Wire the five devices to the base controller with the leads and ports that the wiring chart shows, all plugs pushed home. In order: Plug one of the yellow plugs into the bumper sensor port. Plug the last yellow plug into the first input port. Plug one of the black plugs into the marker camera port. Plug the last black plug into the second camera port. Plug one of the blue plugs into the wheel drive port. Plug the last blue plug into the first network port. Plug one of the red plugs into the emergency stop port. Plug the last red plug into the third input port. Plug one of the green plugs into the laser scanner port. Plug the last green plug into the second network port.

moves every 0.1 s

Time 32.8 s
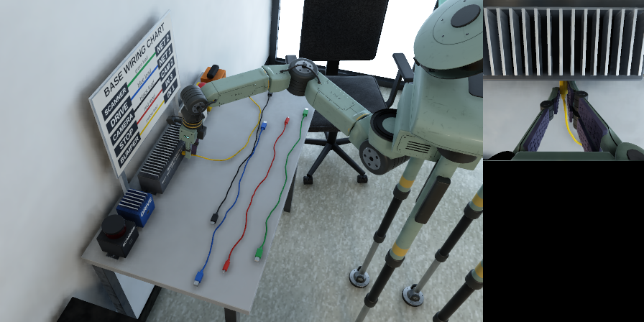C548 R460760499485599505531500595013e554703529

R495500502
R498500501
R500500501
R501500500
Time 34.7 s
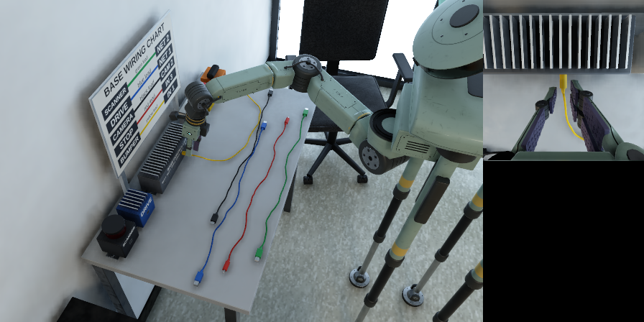C548 R463755499481598506533500594027e558700531

R522477509504509510500
R529481520505511513500
R532487528506513513500
R530492531506513512500
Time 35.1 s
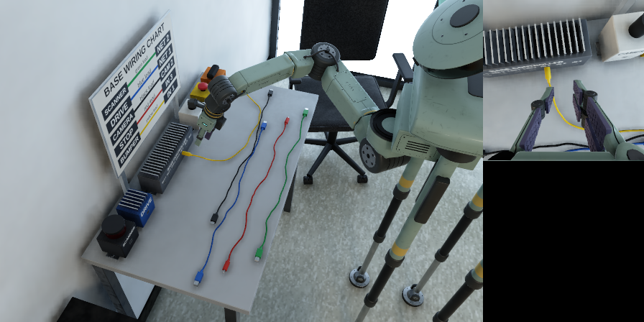C548 R473746505466592518546500589034e573694538

R529496535507514511500
R528498536507514510500
R528500537507516509500
R528500537507517507500
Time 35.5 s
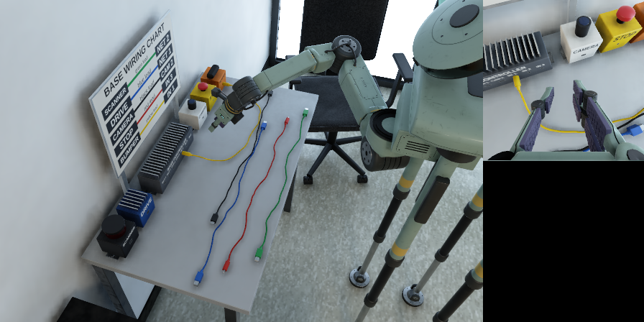C548 R485745520458584534564501577034e590691543

R528500536506517506500
R529500537506518504500
R529500536504519503500
R529500536503520501500
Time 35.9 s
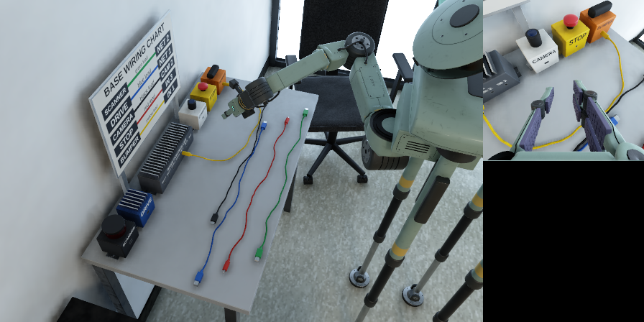C548 R497745535463578551581500558034e600689545

R529500535501519500500
R530500536500520500500
R529500535499519499500
R529500535498519499500
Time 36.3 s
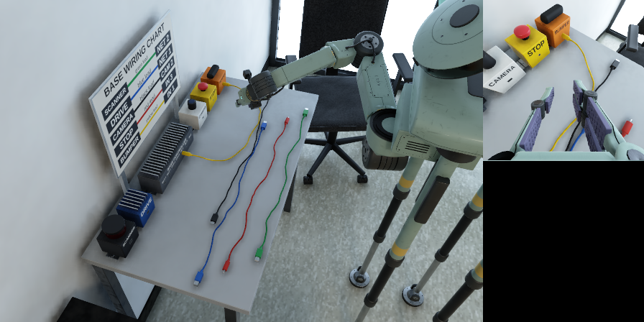C548 R509745550478578559594501534034e607688545

R529500536498520499500
R529501535498520499500
R528503535498519499500
R528505535498519499500
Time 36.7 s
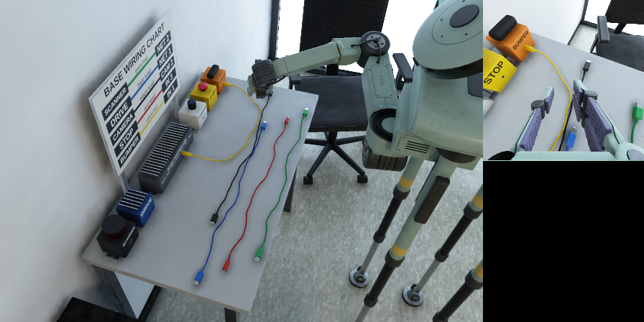C548 R521746564496580560600500507034e612689545

R525507532499520500500
R520509526500519500500
R515512521501517500500
R510513515502514499500
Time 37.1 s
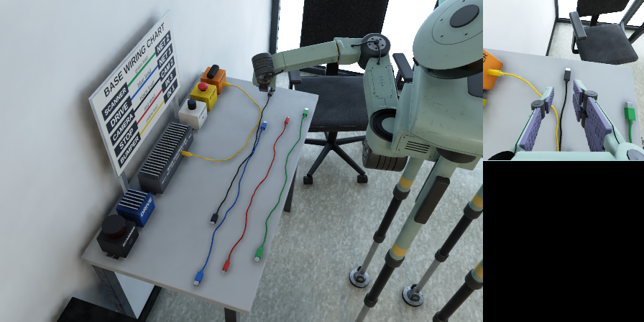C548 R530749576512580558598500480034e613691545

R505511509502509499500
R502508505502505500500
R501505502501502500500
R500503501
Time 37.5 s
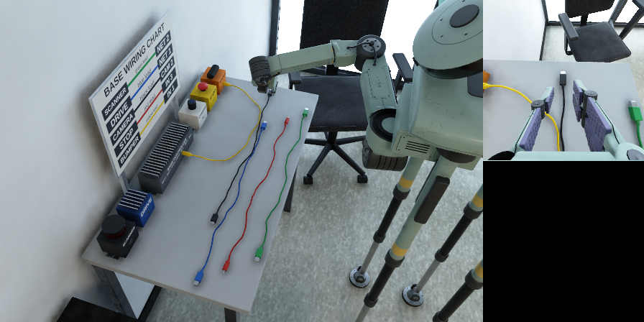C548 R532753578518579559596500471034e611693546

hold
R500500500
hold
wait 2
R501504504500500500493
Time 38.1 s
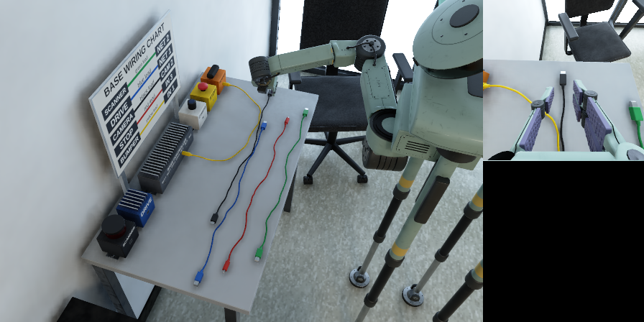C548 R532753579518579559596500471034e611693546

R502509509
R504514514
R504517516
R504519515
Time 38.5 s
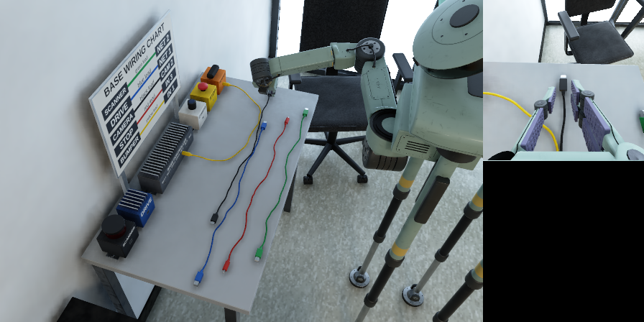C548 R533759584518579559596500471027e611696547

R503518512
R503513509
R502508505
R501504502
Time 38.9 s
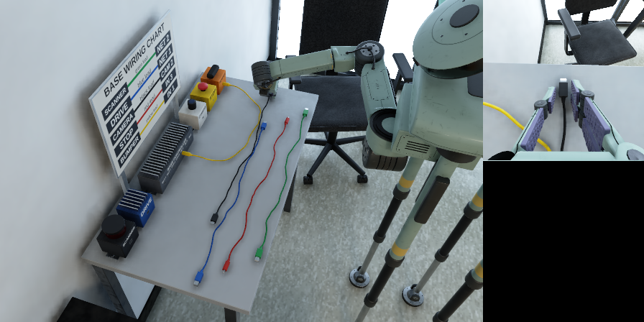C548 R534764587518579559596500471027e612699547

hold
R500501500500500500473
hold
hold
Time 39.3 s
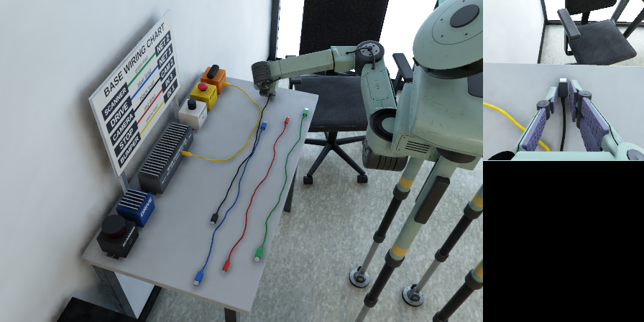C548 R534764587518579559596500471017e612699547

hold
hold
hold
hold
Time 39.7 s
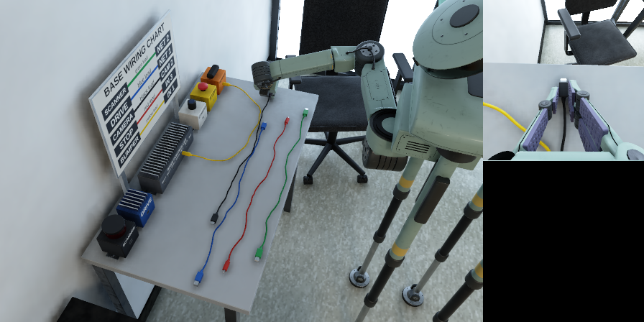C548 R534764587518579559596500471016e612699547

hold
hold
hold
R499496500
R499490499499499500500
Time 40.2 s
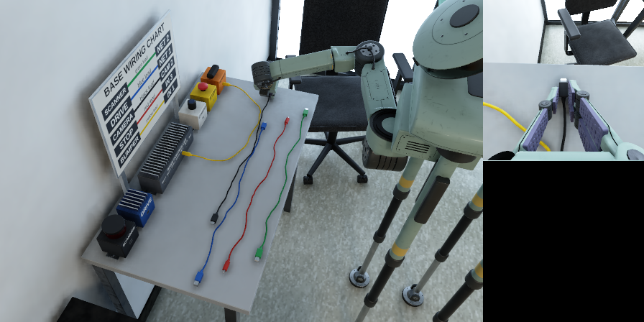C548 R534764587518579559596500471016e612699547

R495485496500495500500
R490485491500490500500
R485485484500485500500
R482487479500481500500
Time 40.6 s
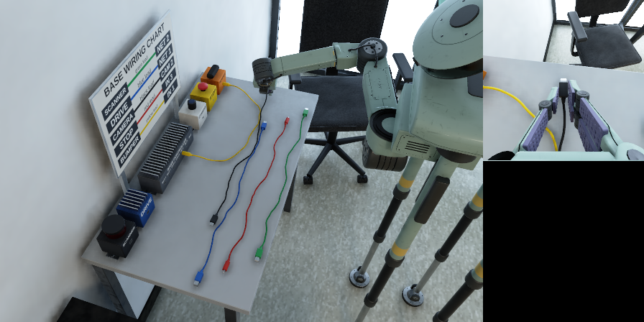C548 R530758584510579560599500483016e614695547

R480489475500479500500
R481492474500479500500
R481495474500480500500
R480497473500479501500
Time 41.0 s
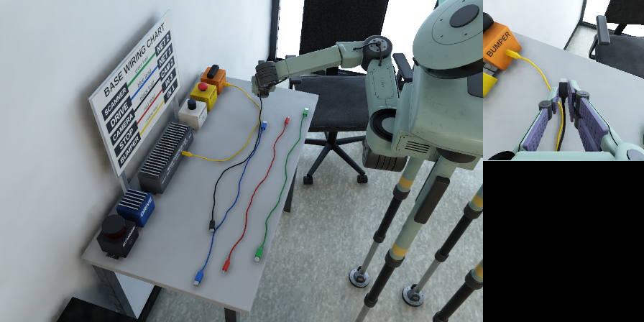C548 R522754573492579561599500513016e616693546

R480498472500479501500
R481499472500479500500
R482499473500480500500
R481500472500479500500
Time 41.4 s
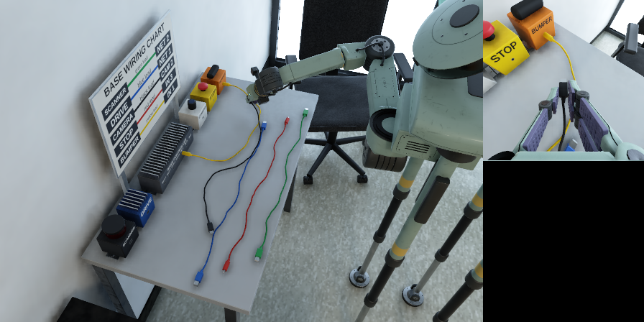C548 R514754562475579556591500541016e618693546

R481500472500479501500
R481500472500479501500
R480500473499479500500
R478501474499479500500
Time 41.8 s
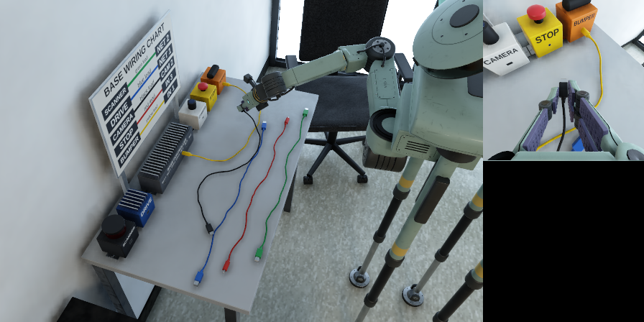C548 R506754551459578546575500566016e618694546

R476501476500479500500
R475501478500479501500
R476501484500480501500
R476501490500480501500
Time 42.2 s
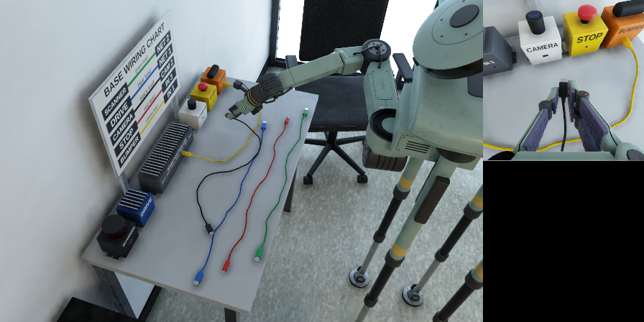C548 R496754542447578532552500585016e615697547

R480502496500482500500
R484501500500485500500
R489501502500490501500
R493501502500495501500
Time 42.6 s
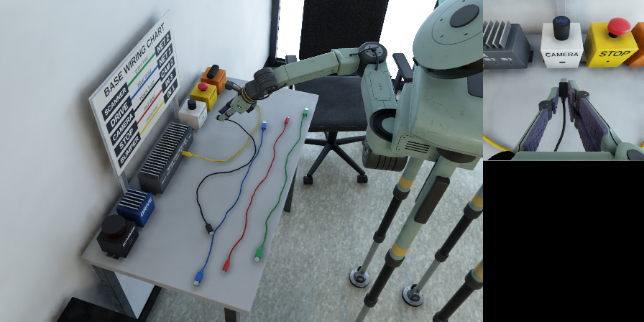C548 R489755541441578520533500594016e614700548

R496501501
hold
hold
hold
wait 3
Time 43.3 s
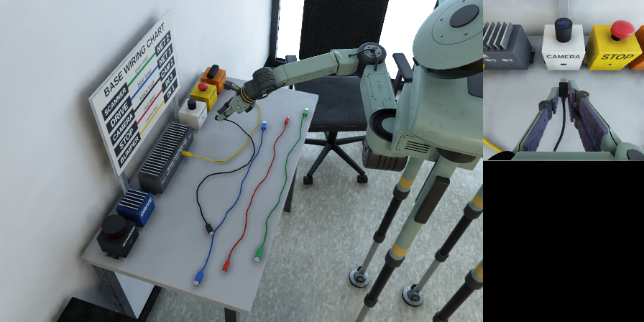C548 R488755541440578520532500595016e613701548

R495502502500499500500
R490505504
R485508505
R484508505500500500500
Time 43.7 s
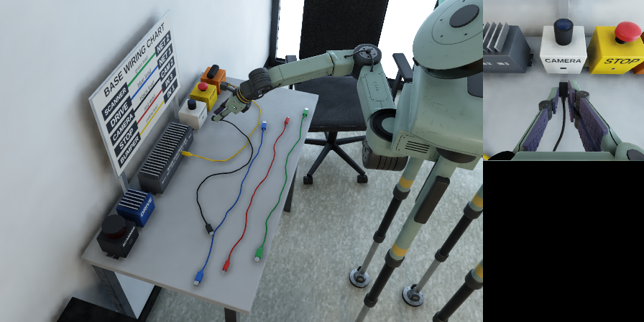C548 R484757543440578519531500595016e610702548

R484506504
R487504504
R491502504
R494500503
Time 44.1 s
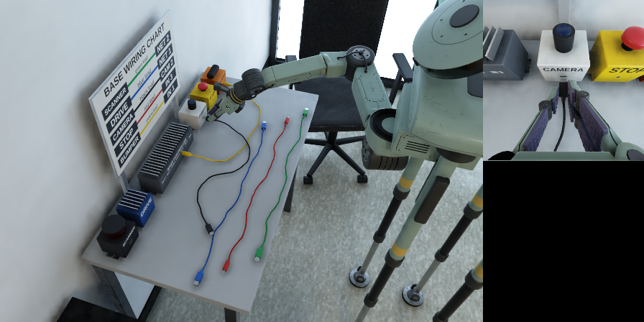C548 R479759544441578519531500595016e605704548

R495499501
R496500501
R496500502
R497500502
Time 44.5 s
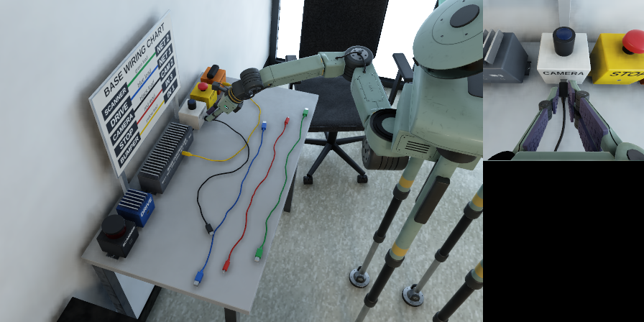C548 R477759545441578519531500595016e603704548

R497500501
hold
hold
R496500502
R494500502
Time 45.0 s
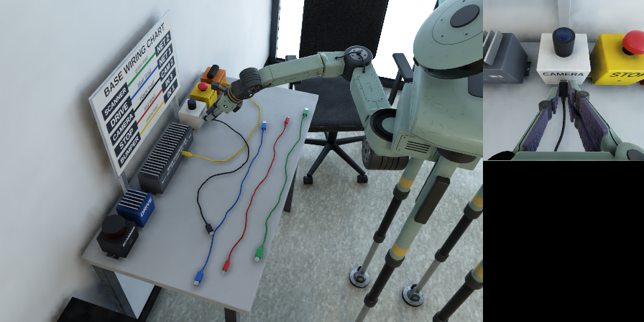C548 R477758545441579518530501595016e602704548

R493500502
R492501502501500501500
R491501503
R491501503
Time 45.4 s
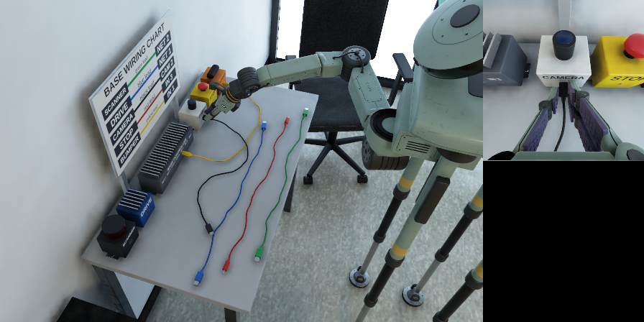C548 R476759545442579519530500595016e601704548

hold
R494500502
R496500501
R499500501
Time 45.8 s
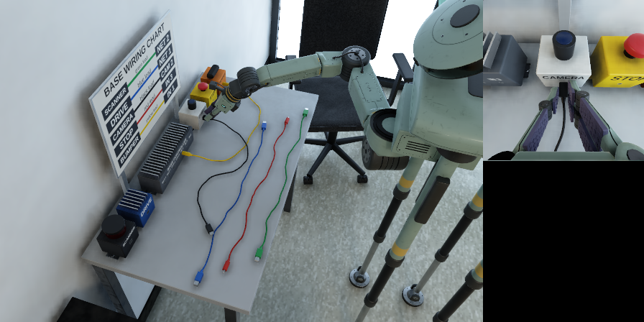C548 R476759545442579519531500595016e601704548

R500500500
R501500500
R501500499
hold
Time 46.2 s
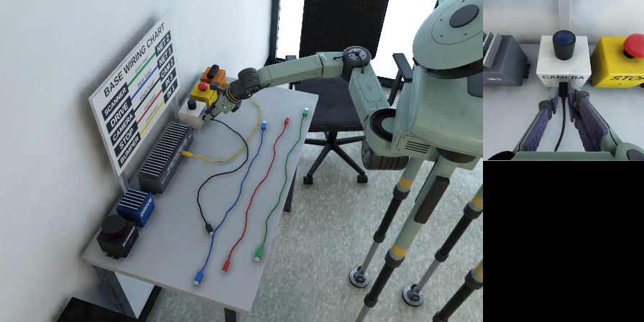C548 R476759545441578519531500595016e601704548

hold
R501500500500500500510
R501500500500500500508
hold
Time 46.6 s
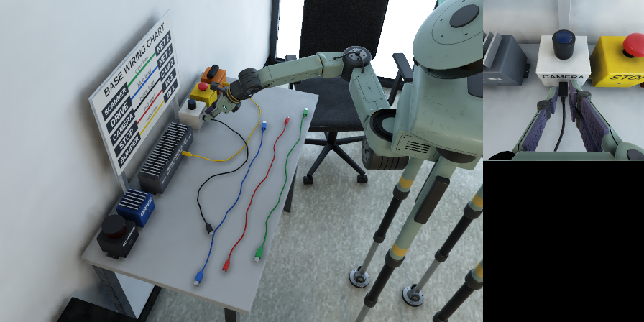C548 R476759545440578519531500595023e602704548

hold
R499500500
hold
hold
hold
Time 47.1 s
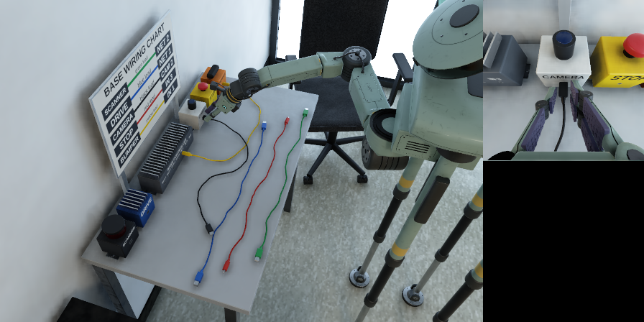C548 R476759545440578519531500595024e602704548

R503492499
R505483498500499500510
R509478496500495500500
R511479492499490500500
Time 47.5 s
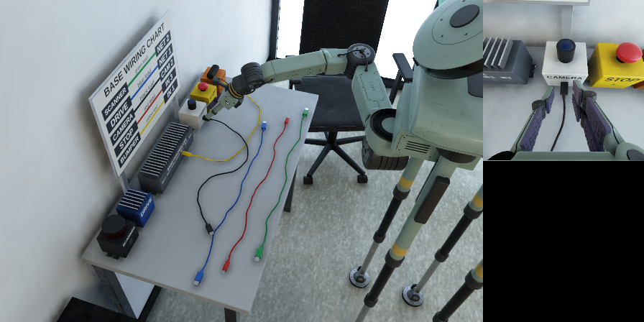C548 R478752544440578516526500597034e604702548

R511480482500485500500
R509482472500481500500
R505488464500479500500
R502493462499479500500
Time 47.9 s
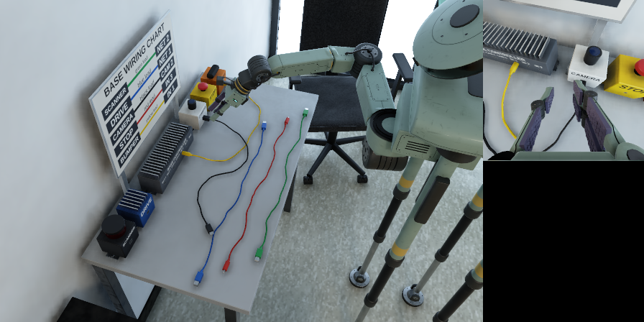C548 R482746532437578500500500600034e609701548

R499497460499480500500
R498499460500480500500
R498499460500479500500
R498500460499479500500
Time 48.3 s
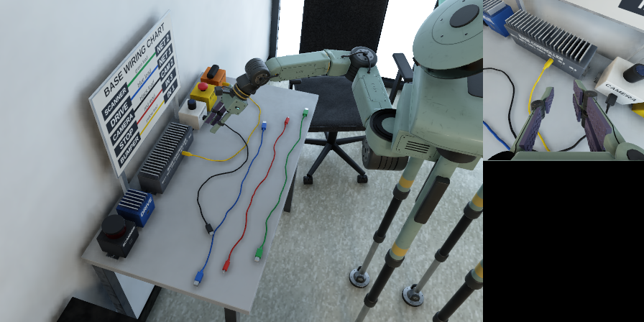C548 R481745516440578482471500596034e606705548

R498500460499479500500
R497500459499480501500
R497500460500480500500
R497500460500479500500
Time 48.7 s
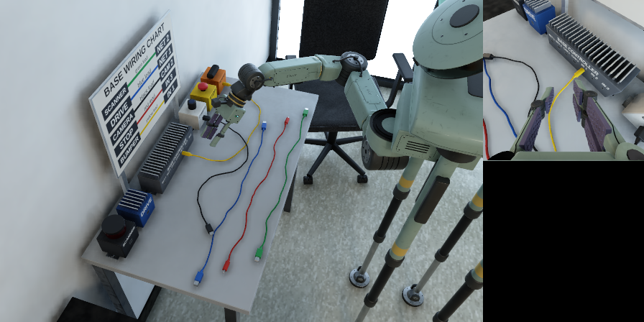C548 R480745499447578465445500583034e599710548

R497500460500479500500
R498500460499480500500
R498500460499480500500
R498500460500479500500
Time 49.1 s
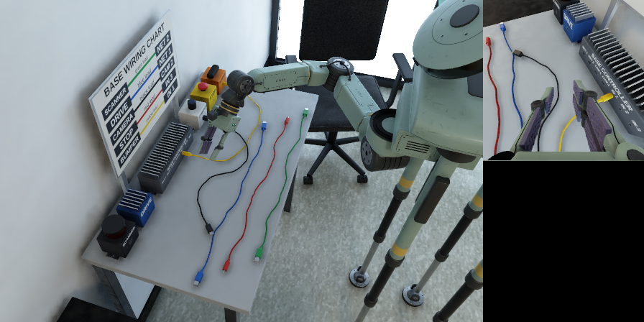C548 R479745483460577451423500564034e588714547

R498500462500480500500
R498500460500479500500
R498500460500480500500
R498500461501480500500
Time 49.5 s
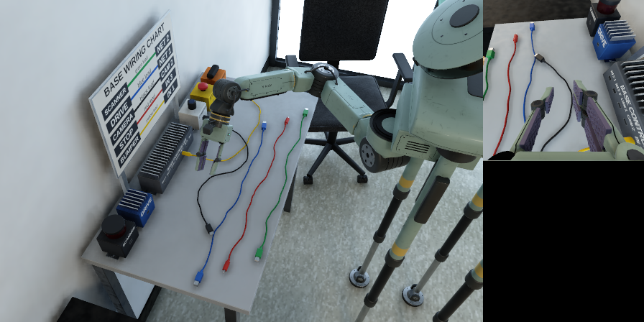C548 R478745467476578442408500539034e574716542

R498500462501480500500
R499502461501479500500
R499504461501480500500
R499505462501480500500
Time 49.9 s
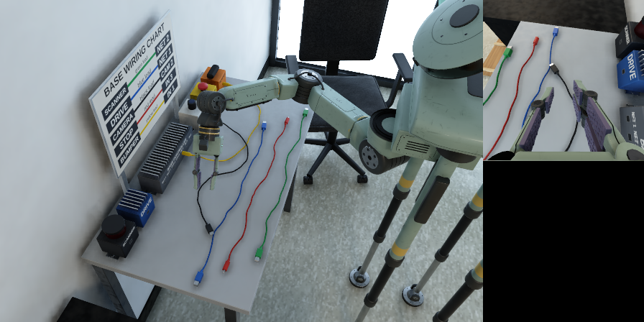C548 R478746451493579438401500511034e560717535

R499508466501480500500
R500510471501480500500
R501512479501482500500
R502512486501486500500
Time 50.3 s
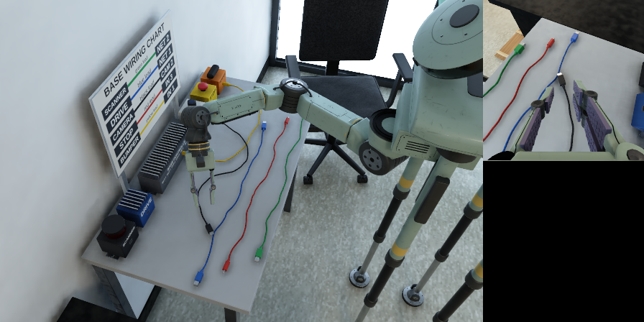C548 R478750440510579440401500484034e548718525

R501510492500492500500
R501507495500495500500
R500505498
hold
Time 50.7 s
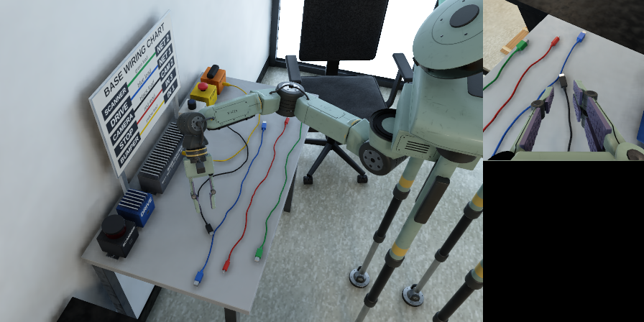C548 R478753438514579441403500477034e545720522

hold
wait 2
R500504497500496500493
R501509493500492500500
R501516488500488500500
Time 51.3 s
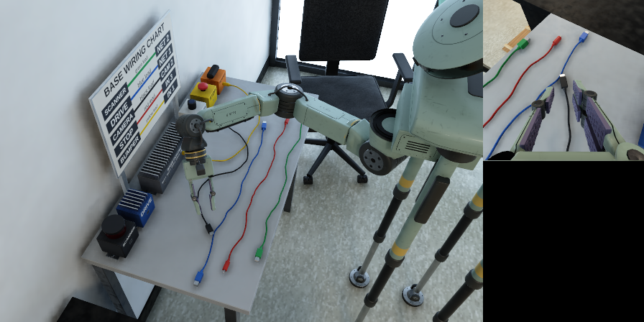C548 R478755437517579442404500472030e543721520

R501519486500487501500
R502520487501489501500
R502517489501492501500
R502513493500495500500
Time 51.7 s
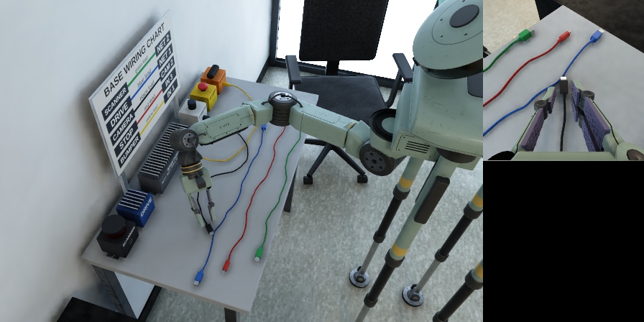C548 R479762432525580446410500457027e538724514

R502509495
hold
hold
hold
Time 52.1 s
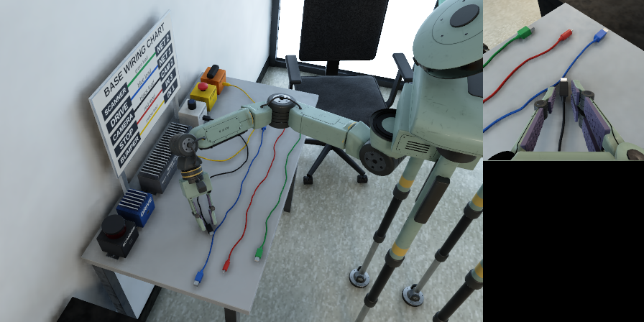C548 R479764430526580446410500456027e538726514

R500501500500500500473
hold
hold
hold
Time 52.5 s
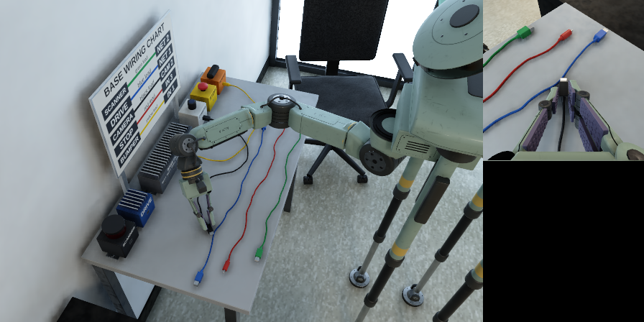C548 R479764430526580446410499456017e538726514

hold
hold
hold
hold
